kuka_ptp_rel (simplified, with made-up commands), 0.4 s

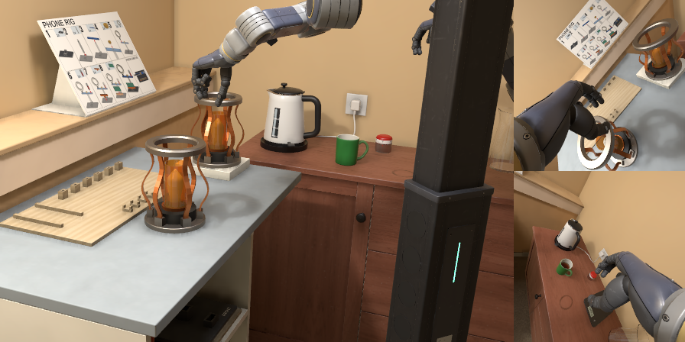R joints 89 46 -57 129 53 -91 9, 404 -338 381, 20 1 -98, 98 0 20, 46, tips 15 16 124, 23 77 125, 6 77 125, -10 41 66, -21 39 59. L joints -18 78 106 137 -24 -94 -98, 324 393 304, 14 8 -99, -91 -38 -16, 39, tips 15 -20 124, 24 -74 125, 7 -74 125, -10 -40 66, -21 -39 59. Torso joints 790. Base. Camera -1107 981 637, 84 -43 -32, -44 -90 4

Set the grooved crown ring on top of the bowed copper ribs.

END
